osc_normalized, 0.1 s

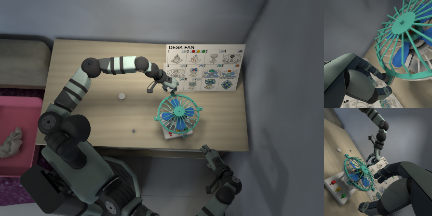R 456 -329 310, 14 36 -92, 33 86 39, 52, tips 13 7 105, 20 72 105, 6 72 105, -8 34 55. L 611 33 188, 2 -1 -100, -64 77 -2, 10, tips 13 -22 104, 13 -54 104, 5 -36 62, -8 -34 55. Base. Camera 80 -349 1580, 29 23 -93, 72 -70 5

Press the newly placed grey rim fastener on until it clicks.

[0.000, 0.000, 0.000, 0.000, 0.000, 0.000, -0.29, 0.000, 0.000, 0.000, 0.000, 0.000, 0.000, 0.000, 0.000, 0.000, 0.000, 0.000, 0.000, 0.000, 0.000, 0.000, 0.000, 0.000, 0.000, 0.69, 0.000, 0.000, 0.000, 0.000, 0.000, 0.000, 0.000, 0.000, 0.000, 0.000, 0.000, 0.000, 0.000, 0.000, 0.000]
